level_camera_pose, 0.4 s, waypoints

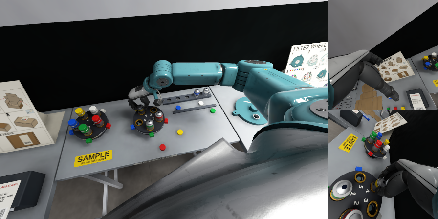R -110 472 358, 0 100 0, -98 0 21, 24, tips 14 27 124, 24 65 125, 6 66 125. L -510 61 90, 0 100 0, 52 0 -86, 96, tips 15 12 123, 21 -106 124, 4 -106 125. Base. Head -31 54. Camera 590, 0 81 59, 100 0 0
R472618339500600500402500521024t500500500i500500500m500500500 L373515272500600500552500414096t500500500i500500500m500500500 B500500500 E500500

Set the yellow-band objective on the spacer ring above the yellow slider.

R472618340500600500454500589009t501511497i499494498m500494498 L373515272500600500552500415096 E501500
